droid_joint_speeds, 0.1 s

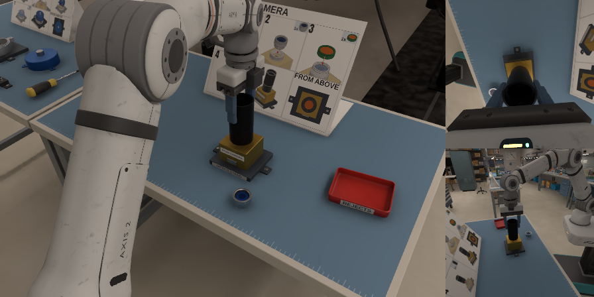R joints -38 35 75 0 70 108, 544 387 1012, -1 0 -100, 94 35 0, 57. Torso joints 448. Camera 155 -208 1499, 38 67 -64, 85 -52 -4

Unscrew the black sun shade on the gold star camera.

[0.00, 0.00, 0.00, -0.01, 0.01, -1.97, 0.59, 0.000]
